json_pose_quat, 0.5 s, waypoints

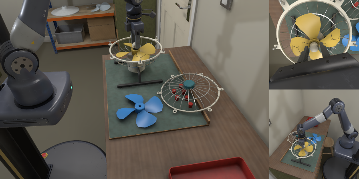R 477 280 1002, 0 1 -100, 36 -93 0, 40. Base. Camera 474 -633 1465, -1 77 -64, 100 -2 -4
{"arm": {"position": [0.477, 0.280, 1.002], "rotation": [0.003, -0.983, -0.184, -0.001], "gripper": 0.040}, "base": [0.000, 0.000, 0.000]}

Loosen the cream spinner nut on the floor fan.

{"arm": {"position": [0.478, 0.280, 0.999], "rotation": [0.001, -0.976, 0.217, -0.001]}}
